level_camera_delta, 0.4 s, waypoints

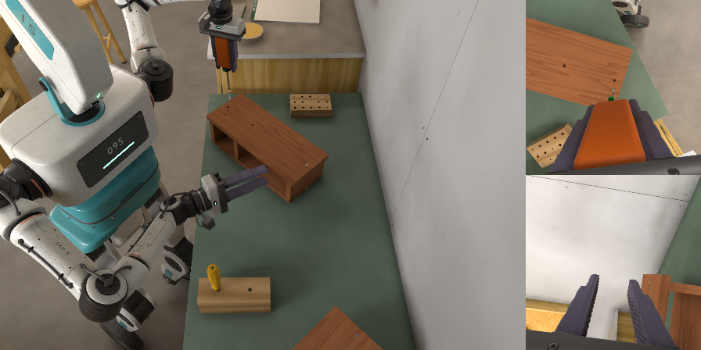R -10 962 763, 89 0 46, 0 100 0, 40. L -123 889 1150, 1 100 0, -94 1 35, 42. Base. Camera 1180, -1 78 62, 100 1 0

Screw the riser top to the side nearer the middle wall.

R500501500500500500500 L495504495499500501490 B500500500
